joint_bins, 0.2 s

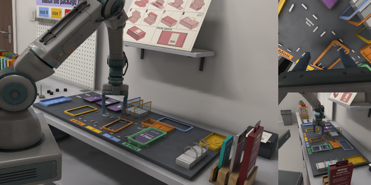R joints 3 40 43 110 -40 54 -10, 467 201 830, -5 -15 -99, 95 -30 0, 80. Torso joints 454. Base. Camera 16 -801 1223, 48 84 -26, 88 -47 9

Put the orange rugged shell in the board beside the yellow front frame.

133 141 126 104 110 145 72 186 128 128 128 128
